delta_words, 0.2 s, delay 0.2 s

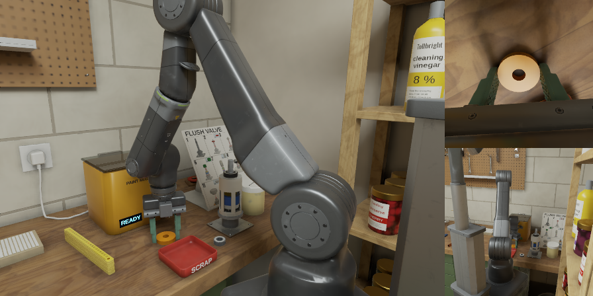R -158 404 696, 0 100 0, 95 0 31, 53. Base. Camera 417, 0 21 98, 100 0 0

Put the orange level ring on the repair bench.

R right 1 down 1 open 12 B500500500
